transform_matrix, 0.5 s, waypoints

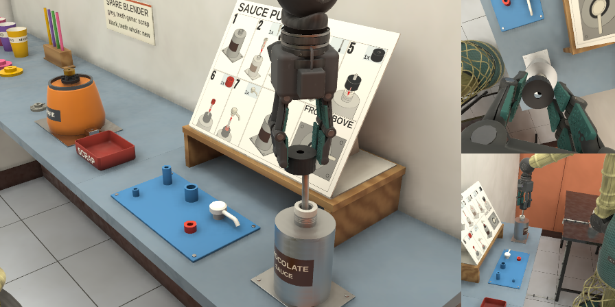R 470 -525 253, 1 0 -100, 27 -96 0, 45. Camera -240 -538 599, 88 14 -45, 15 -99 -2
matrix: 0.962 0.273 0.008 0.470 0.273 -0.962 0.000 -0.525 0.008 0.002 -1.000 0.253; gripper: 0.045

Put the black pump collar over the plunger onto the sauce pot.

matrix: 0.962 0.273 0.006 0.464 0.273 -0.962 -0.003 -0.535 0.005 0.005 -1.000 0.220; gripper: 0.041
